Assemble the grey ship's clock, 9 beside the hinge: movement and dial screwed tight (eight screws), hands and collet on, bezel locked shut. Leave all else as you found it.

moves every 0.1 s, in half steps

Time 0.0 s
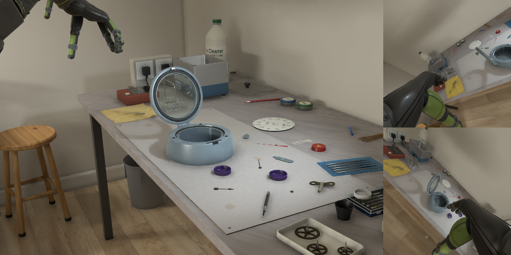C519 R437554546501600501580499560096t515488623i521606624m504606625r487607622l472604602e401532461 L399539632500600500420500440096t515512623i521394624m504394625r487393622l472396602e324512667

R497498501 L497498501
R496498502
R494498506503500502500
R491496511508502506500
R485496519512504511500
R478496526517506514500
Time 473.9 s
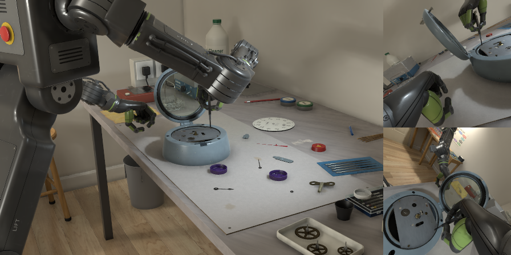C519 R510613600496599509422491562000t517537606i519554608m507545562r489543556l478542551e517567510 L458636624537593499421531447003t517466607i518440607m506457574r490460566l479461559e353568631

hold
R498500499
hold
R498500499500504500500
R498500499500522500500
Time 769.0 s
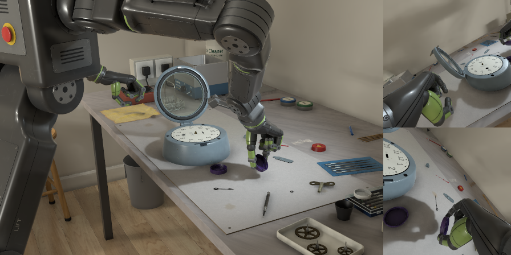C519 R540630540497600503564500577027t515517624i515573625m506545563r490543556l478542551e522532462 L451611617536593493413531463003t517466607i518440607m506457574r490460566l479461559e344549639

R487508498522512524500
R487510498522512524500
R488510497522510522500
R492504497516506516500
R496502495511502512500
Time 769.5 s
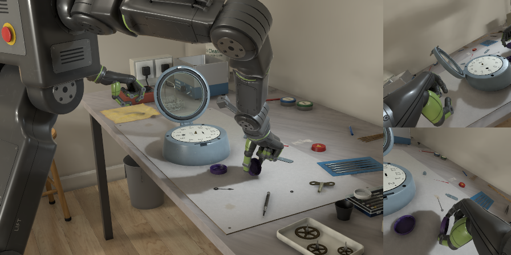C519 R537633540478595522570500571027t515517624i515573625m506545563r490543556l478542551e521533460 L451611617536593493413531463003t517466607i518440607m506457574r490460566l479461559e344549639

R499500502511500509500
R500502500511500509500
R498502499509500511500
R494500501508500510500
R495498504507500507500
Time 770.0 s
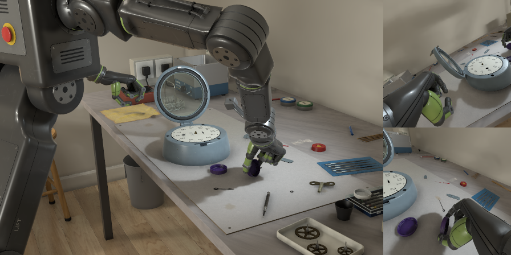C519 R537633540469590530570500571027t515517624i515573625m506545563r490543556l478542551e519537458 L451611617536593493413531463003t517466607i518440607m506457574r490460566l479461559e344549639

R499498497508502506500e482526481
R502498494508502506500
R500500493507502507500
R499498497507500507500
R500498500509500508500e483526489
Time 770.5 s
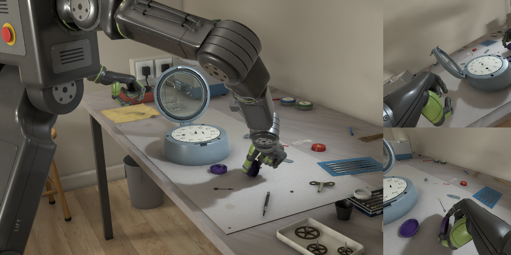C519 R537633540463586536570500571027t515517624i515573625m506545563r490543556l478542551e515542454 L451611617536593493413531463003t517466607i518440607m506457574r490460566l479461559e344549639

R497500501514502514500
R492502497518502519500
R489502495519500518500
R486502493518500517500
R486500493516500516500
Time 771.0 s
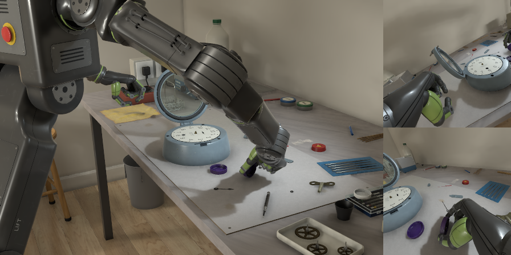C519 R535634540451572549571500571027t515517624i515573625m506545563r490543556l478542551e508553451 L451611617536593493413531463003t517466607i518440607m506457574r490460566l479461559e344549639

R486500493516500516500
R486500493516500516500
R486500493516500516500
R484500492518500517500
R484496492518500517500
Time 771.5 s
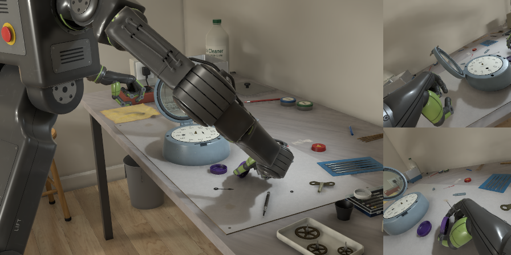C519 R531634538441556559570500571027t515517624i515573625m506545563r490543556l478542551e503561451 L451611617536593493413531463003t517466607i518440607m506457574r490460566l479461559e344549639

R486492493516500516500
R486490493515500517500
R484490494517500518500
R484490494518500517500
R486490493516500516500
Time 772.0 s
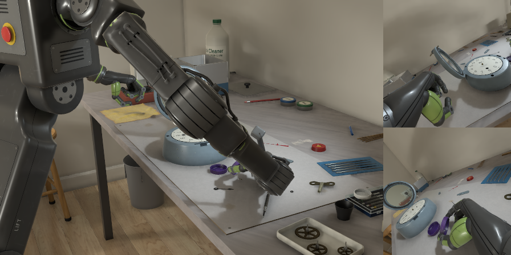C519 R527631536434536566570500571027t515517624i515573625m506545563r490543556l478542551e500566452 L451611617536593493413531463003t517466607i518440607m506457574r490460566l479461559e344549639

R486490493516500516500
R483492493515500517500
R486492496513500513500
R492494497507500507500t502511499
hold
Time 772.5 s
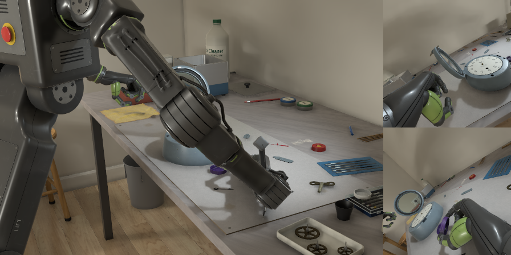C519 R524629535430519569571500571027t515517624i515573625m506545563r490543556l478542551e497571453 L451611617536593493413531463003t517466607i518440607m506457574r490460566l479461559e344549639

hold
hold
hold
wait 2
Re513488502
Re526478505
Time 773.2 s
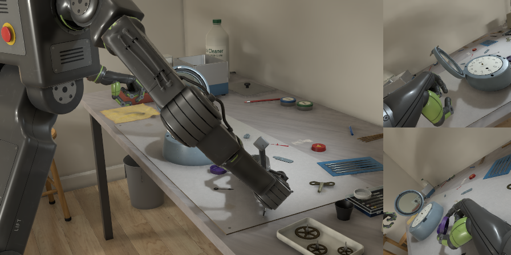C519 R524629535430519569571500571027t516517625i515573625m506545563r490543556l478542551e498570454 L451611617536593493413531463003t517466607i518440607m506457574r490460566l479461559e344549639

Re529476507
Re526478508
Re525480509
Rt500511498e524482511
Re524482511
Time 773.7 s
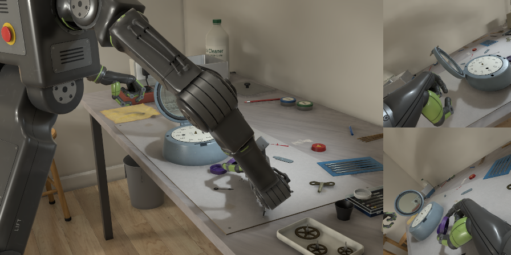C519 R524629535430519569571500571027t516517625i515574625m506545563r490543556l478542551e505564456 L451611617536593493413531463003t517466607i518440607m506457574r490460566l479461559e344549639

Re523482513
Re522484514
Re520484513
Re519488515
Re519488515
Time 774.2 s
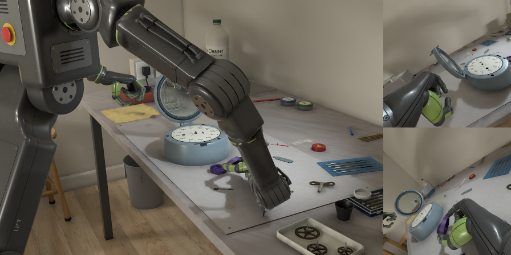C519 R524629535430519569571500571027t516517624i515574625m506545563r490543556l478542551e511560460 L451611617536593492413531463003t517466607i518440607m506457574r490460566l479461559e344549639

Re518488517
R497496501e514488514
R498488499e511484505
R500484500498500496500
R507490504487500487500t499510498
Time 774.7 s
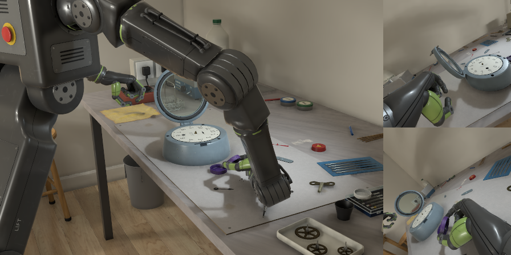C519 R524628535431520569571500571027t516517624i515574625m506545563r490543556l478542551e515555462 L451611617536593492413531463003t517466607i518440607m506457574r490460566l479461559e344549639

R516498508478500478500
R519504511476498474500
R518504512474498473500
R518502512473500472500
R518498509473500472500
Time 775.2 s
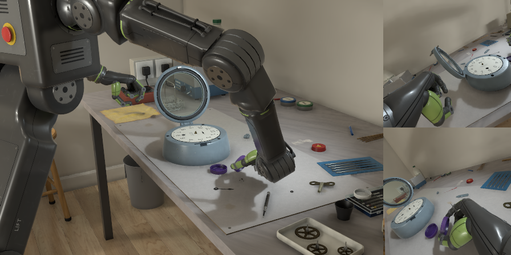C519 R530630538438550561570500571027t514517624i515574625m506545563r490543556l478542551e517546459 L451611617536593493413531463003t517466607i518440607m506457574r490460566l479461559e344549639

R517496511474500473500
R515496510474500473500
R515494510474500473500
R512494508474500473500t501511499
R508494506474500473500
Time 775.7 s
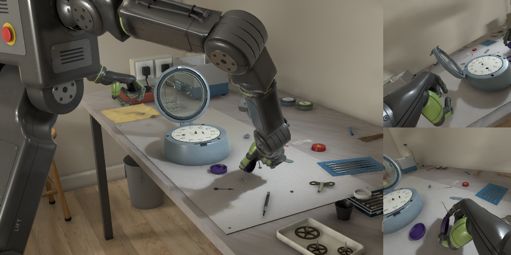C519 R535630540454577545570500571027t514517624i515574625m506545563r490543556l478542551e518538457 L451611617536593493413531463003t517466607i518440607m506457574r490460566l479461559e344549639

R505492503473500472500
R502494504474500473500
R501500503474500473500
R499506504474498473500
R499506504474496473500
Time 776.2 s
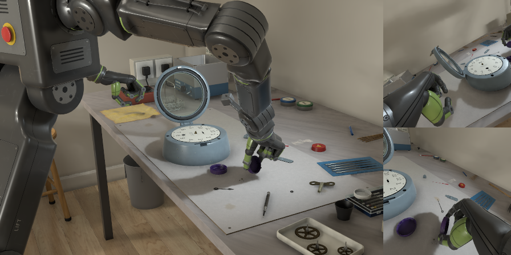C519 R537631540476594524570500571027t515517624i515574625m506545563r490543556l478542551e519535457 L451611617536593493413531463003t517466607i518440607m506457574r490460566l479461559e344549639

R503498502476492474500
R509488501476488474500
R509486501477486473500
R509488501477486473500
R509490501479488474500
